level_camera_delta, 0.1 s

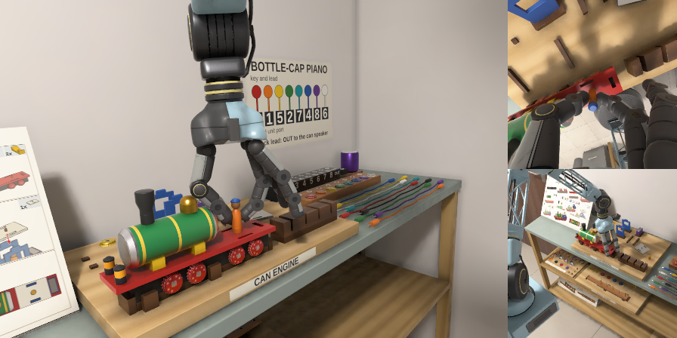R -40 169 537, 2 100 1, 97 -3 23, 9, tips 0 -17 175, 30 95 176, 0 15 177, -30 95 176. Camera 280, -1 19 98, 100 6 0

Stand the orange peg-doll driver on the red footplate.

R500500500500500500498t500499500i500500500m500500500r500500500
